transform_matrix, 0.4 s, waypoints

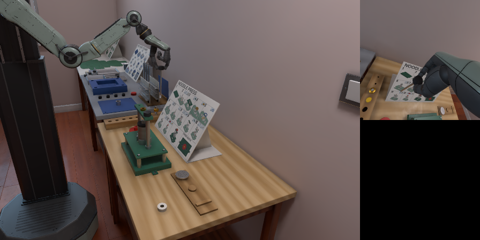R 175 691 1115, 1 1 -100, 32 95 1, 12, tips 19 35 148, 20 80 150, 8 54 76, -14 51 67. Base. Camera 1431 277 1397, -84 36 -40, 38 93 3
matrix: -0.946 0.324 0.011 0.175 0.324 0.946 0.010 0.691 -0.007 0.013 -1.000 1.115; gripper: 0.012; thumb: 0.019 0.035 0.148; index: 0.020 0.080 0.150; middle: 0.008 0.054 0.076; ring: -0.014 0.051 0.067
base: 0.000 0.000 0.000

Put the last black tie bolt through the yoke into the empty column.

matrix: -0.907 0.420 0.017 0.289 0.420 0.907 -0.006 0.597 -0.018 0.002 -1.000 1.154; gripper: 0.000; thumb: 0.021 0.049 0.145; index: 0.022 0.067 0.147; ring: -0.014 0.051 0.068
